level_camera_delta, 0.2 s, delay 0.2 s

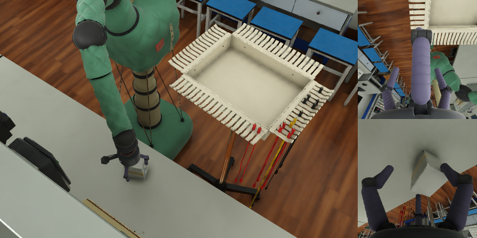R -193 1206 587, 0 100 0, -72 0 69, 102. L 244 687 1109, 0 100 0, -26 0 -97, 102. Camera 1312, 0 82 57, 100 0 0

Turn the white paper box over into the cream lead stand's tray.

R500523501500500500501 L500500500
